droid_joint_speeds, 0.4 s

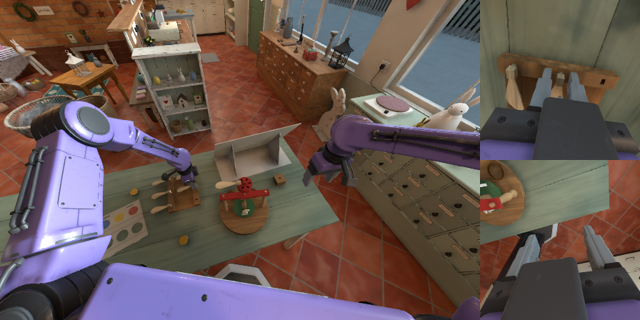R joints 142 45 38 118 -40 -79 55, 441 -210 1068, 0 0 -100, 32 -95 0, 70. L joints 115 24 11 93 -32 -30 -39, 500 294 828, 2 -6 -100, -91 -42 0, 27. Torso joints 820. Base. Camera 126 10 1530, 62 8 -78, 13 -99 0

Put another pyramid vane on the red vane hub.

[-0.01, 0.00, 0.00, -0.01, 0.00, 0.00, 0.00, 0.25, -0.01, 0.00, 0.00, 0.00, 0.00, 0.01, 0.00, 1.00, 0.000, 0.000, 0.000, 0.000]
